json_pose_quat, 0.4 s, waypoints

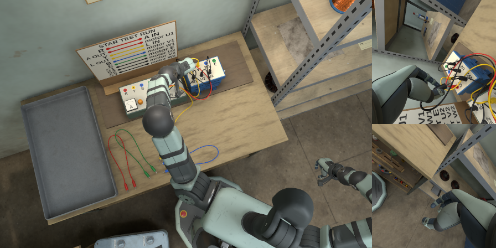R 382 -256 971, -29 -16 -94, 80 49 -33, 17, tips 12 19 104, 13 60 105, 6 36 62, -8 34 55. L 508 450 1109, 24 26 -94, -84 54 -6, 2, tips 15 -28 105, 14 -48 105, 5 -38 53, -9 -36 47. Base. Camera 39 218 2268, 21 11 -97, 44 -90 0
{"right": {"position": [0.382, -0.256, 0.971], "rotation": [0.088, -0.482, -0.860, 0.145], "gripper": 0.017, "thumb": [0.012, 0.019, 0.104], "index": [0.013, 0.060, 0.105], "middle": [0.006, 0.036, 0.062], "ring": [-0.008, 0.034, 0.055]}, "left": {"position": [0.508, 0.450, 1.109], "rotation": [0.168, -0.476, 0.862, 0.056], "gripper": 0.002, "thumb": [0.015, -0.028, 0.105], "index": [0.014, -0.048, 0.105], "middle": [0.005, -0.038, 0.053], "ring": [-0.009, -0.036, 0.047]}, "base": [0.000, 0.000, 0.000]}

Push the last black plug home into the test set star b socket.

{"right": {"gripper": 0.016}, "left": {"position": [0.500, 0.534, 1.067], "rotation": [0.252, -0.446, 0.852, 0.108], "gripper": 0.000, "thumb": [0.015, -0.040, 0.101], "index": [0.015, -0.038, 0.102]}}
